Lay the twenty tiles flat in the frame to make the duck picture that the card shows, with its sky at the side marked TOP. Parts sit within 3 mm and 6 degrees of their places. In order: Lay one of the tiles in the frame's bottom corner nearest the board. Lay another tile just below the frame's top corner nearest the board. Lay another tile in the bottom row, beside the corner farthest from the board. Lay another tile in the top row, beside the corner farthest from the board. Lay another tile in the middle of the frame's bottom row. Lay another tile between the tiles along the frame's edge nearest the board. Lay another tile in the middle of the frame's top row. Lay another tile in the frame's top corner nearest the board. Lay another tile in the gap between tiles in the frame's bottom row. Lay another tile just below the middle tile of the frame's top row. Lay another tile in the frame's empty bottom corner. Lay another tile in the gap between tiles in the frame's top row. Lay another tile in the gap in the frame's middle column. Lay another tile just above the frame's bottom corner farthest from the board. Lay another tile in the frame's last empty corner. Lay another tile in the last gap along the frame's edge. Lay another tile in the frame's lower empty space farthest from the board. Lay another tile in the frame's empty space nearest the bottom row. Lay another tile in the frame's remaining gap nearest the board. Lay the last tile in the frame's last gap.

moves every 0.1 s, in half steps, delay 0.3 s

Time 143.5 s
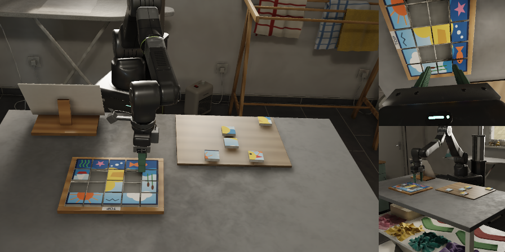C533 R481699498499600500497500600055e472601582

R600500564
R600504564
R600512564500502500500
R591518558
R575520548
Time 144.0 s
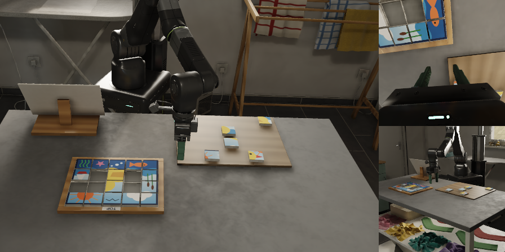C533 R509699515500600500498500600055e484595592

R551518533
R528514519
R509506508
hold
R498498501
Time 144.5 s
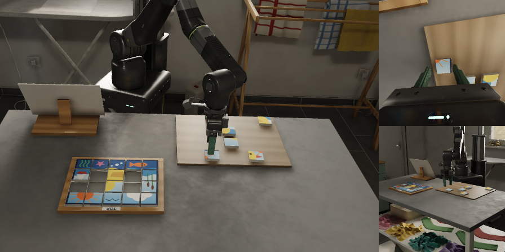C533 R531704528499600500499500600055e495596599

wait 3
R498498501500502500500
hold
hold
R497516500500498500500
R497530500
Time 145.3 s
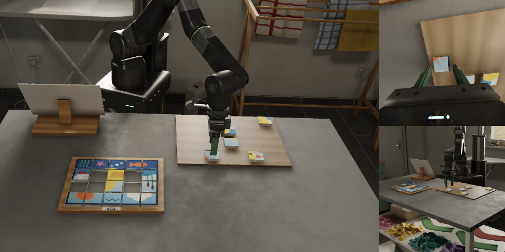C533 R532705529500600500500500600055e496597599

R498532501
R500522503499500498488
R500512503
hold
hold
